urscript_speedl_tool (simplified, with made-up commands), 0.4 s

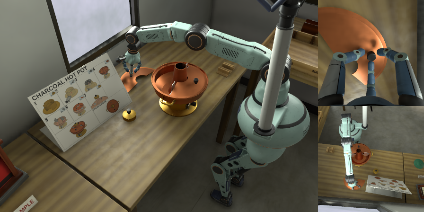R -161 1019 1283, -13 99 6, -1 -6 100, 34, tips 0 -25 147, 21 12 146, -21 13 146. Base. Camera 1888, 0 71 70, 100 0 0

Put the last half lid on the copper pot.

speedl(in_tool([0.000, 0.000, 0.000, 0.00, 0.00, 0.00]), a=5)
rq_move(218)
set_thumb([0.000, 0.021, 0.000])
set_index([-0.016, -0.008, 0.000])
set_middle([0.016, -0.009, 0.000])
set_base([0.000, 0.000, 0.000])
